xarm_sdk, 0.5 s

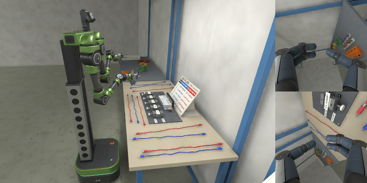R 475 237 201, 66 48 -57, -59 -14 -80, 24, tips 0 -21 129, 12 20 130, -12 20 130. L 334 700 372, 79 61 -10, -23 14 -96, 23, tips 0 21 130, 12 -19 130, -12 -19 130. Base. Camera 295 -1428 804, 10 91 -40, 99 -11 0
right.set_servo_cartesian([474.9, 236.7, 201.4, -125.7, 10.6, -61.8])
right.set_gripper_position(160)
right.move_thumb(0.0, -21.2, 129.2)
right.move_index(11.5, 19.6, 130.4)
right.move_middle(-11.5, 19.6, 130.4)
left.set_servo_cartesian([333.8, 699.8, 372.3, -95.7, 14.7, -53.6])
left.set_gripper_position(154)
left.move_thumb(0.0, 20.6, 129.6)
left.move_index(11.5, -19.4, 130.2)
left.move_middle(-11.5, -19.4, 130.2)
base.move(0.0, 0.0, 0.0)

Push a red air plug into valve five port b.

right.set_servo_cartesian([476.0, 229.0, 171.6, -134.7, 11.2, -68.1])
right.set_gripper_position(158)
right.move_thumb(0.0, -21.4, 129.3)
right.move_index(11.5, 18.8, 129.8)
right.move_middle(-11.5, 18.8, 129.8)
left.set_servo_cartesian([333.9, 699.8, 372.3, -95.7, 14.6, -53.7])
left.set_gripper_position(153)
left.move_thumb(0.0, 20.7, 129.7)
left.move_index(11.5, -19.0, 130.0)
left.move_middle(-11.5, -19.0, 130.0)
base.move(-0.1, -0.2, 0.0)
